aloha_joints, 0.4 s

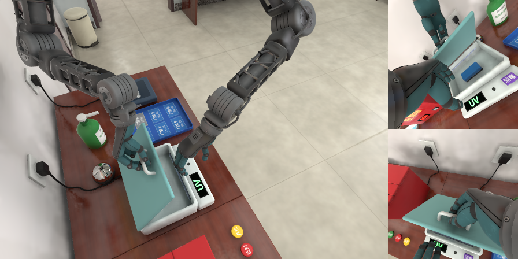R joints 23 15 -56 98 8 -83 138, 480 30 232, 24 64 -73, 37 -76 -54, 0, tips 15 41 124, 23 55 125, 6 49 124, -10 43 57. L joints 12 46 -44 106 47 -43 -29, 449 171 186, 19 9 -98, -43 90 0, 62, tips 15 -8 125, 21 -85 125, 4 -85 126, -13 -86 122. Torso joints 594. Base. Camera 771 172 809, -58 0 -81, -1 100 1
[0.204, 0.807, -0.772, 1.845, 0.818, -0.749, -0.514, 0.65, 0.015, -0.008, 0.125, 0.021, -0.085, 0.125, 0.004, -0.085, 0.126, -0.013, -0.086, 0.122, 0.398, 0.254, -0.981, 1.717, 0.146, -1.444, 2.413, 0.00, 0.015, 0.041, 0.124, 0.023, 0.055, 0.125, 0.006, 0.049, 0.124, -0.010, 0.043, 0.057, 0.594, 0.000, 0.000, 0.000]

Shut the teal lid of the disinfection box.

[0.141, 1.005, -0.730, 1.873, 1.032, -0.636, -0.644, 0.65, 0.015, -0.008, 0.125, 0.021, -0.085, 0.125, 0.004, -0.086, 0.126, -0.013, -0.086, 0.122, 0.388, 0.087, -1.134, 1.492, -0.069, -1.412, 2.527, 0.00, 0.016, 0.048, 0.122, 0.023, 0.055, 0.124, 0.006, 0.047, 0.123, -0.010, 0.043, 0.056, 0.594, 0.000, 0.000, 0.000]
